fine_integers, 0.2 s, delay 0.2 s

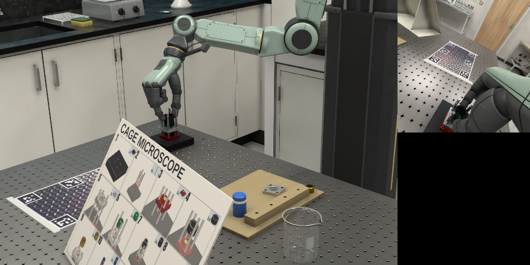R 481 -263 95, 2 19 -98, 100 -5 1, 13, tips 20 34 149, 21 78 150, 8 54 78, -13 51 69. Camera 1519 1018 660, -63 -69 -36, -73 68 -3
48088,-26274,9476,-21750,-20786,-2240,1297,1956,3363,14890,2050,7789,15016,820,5352,7810,-1333,5061,6907

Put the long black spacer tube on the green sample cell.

48100,-26188,9089,-21759,-20794,-2231,0,2003,3957,14750,2100,7210,14875,817,5354,7801,-1331,5065,6899
